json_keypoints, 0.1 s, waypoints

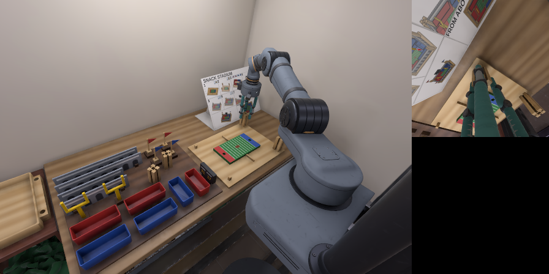R 615 -361 89, -1 0 -100, -20 -98 0, 42. Base. Camera -6 460 719, 59 -51 -63, -61 -79 6
{"arm": {"points": [615.9, -361.1, 208.6, 621.2, -330.4, 88.6, 608.6, -391.1, 88.6]}, "base": [0.0, 0.0, 0.000]}

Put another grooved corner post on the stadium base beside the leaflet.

{"arm": {"points": [614.4, -362.3, 199.8, 619.6, -333.4, 80.1, 608.1, -388.6, 79.6]}, "base": [0.0, -0.3, 0.000]}
